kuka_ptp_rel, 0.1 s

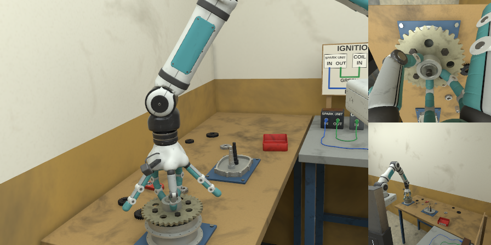R joints -2 48 98 0 34 75, 611 20 117, 0 0 -100, 30 -95 0, 45, tips 0 -32 148, 111 -36 131, 18 24 149, -17 24 149, -111 -36 131. Torso joints 860. Camera 449 840 540, 13 -95 -27, -99 -12 -8

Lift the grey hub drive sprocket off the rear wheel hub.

GRIP(28.3)
SET_thumb({thumb_x 0.0, thumb_y 12.3, thumb_z -8.3})
SET_index({index_x -2.5, index_y 1.0, index_z 2.5})
SET_middle({middle_x -6.1, middle_y -8.8, middle_z -6.4})
SET_ring({ring_x 6.0, ring_y -9.2, ring_z -6.4})
SET_little({little_x 2.5, little_y 1.0, little_z 2.5})
